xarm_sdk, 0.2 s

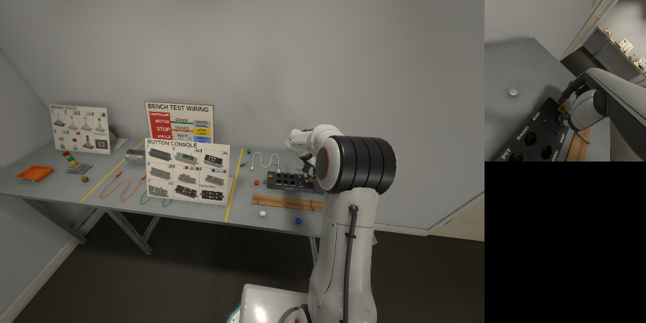R 683 -106 927, 1 -1 -100, 18 -98 2, 11, tips 13 43 177, 32 87 178, 10 64 98, -14 59 89, -31 57 80. Base. Head 8 41. Camera 26 168 1578, 75 11 -66, 14 -99 0
arm.set_servo_cartesian([682.5, -106.4, 927.0, 179.1, -0.2, 10.6])
arm.set_gripper_position(67)
arm.move_thumb(12.5, 43.2, 176.5)
arm.move_index(32.3, 86.7, 178.1)
arm.move_middle(9.6, 63.7, 97.9)
arm.move_ring(-13.8, 58.9, 88.6)
arm.move_little(-30.8, 57.4, 80.0)
base.move(0.0, 0.0, 0.0)
head.move(8.1, 41.0)

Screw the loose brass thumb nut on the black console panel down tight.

arm.set_servo_cartesian([682.5, -106.4, 926.9, 179.1, -0.2, 10.6])
arm.set_gripper_position(0)
arm.move_thumb(4.5, 52.2, 176.5)
arm.move_index(39.3, 78.7, 178.1)
arm.move_middle(9.6, 63.6, 97.3)
arm.move_ring(-13.8, 58.9, 88.7)
arm.move_little(-30.5, 57.4, 80.1)
base.move(0.0, 0.2, 0.0)
head.move(7.9, 41.0)
